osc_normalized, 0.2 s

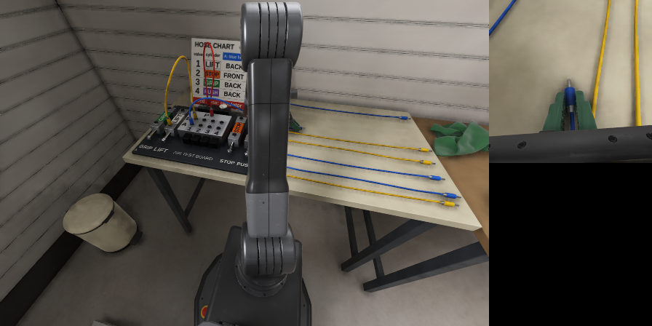R 596 -59 17, 21 -71 -68, -96 -28 0, 14. Base. Head 13 48. Camera -92 18 506, 65 15 -74, 23 -97 0

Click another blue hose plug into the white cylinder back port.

[-0.001, 0.000, 0.020, 0.000, 0.000, 0.000, 0.99, 0.000, 0.000, 0.000, 0.000, 0.000]
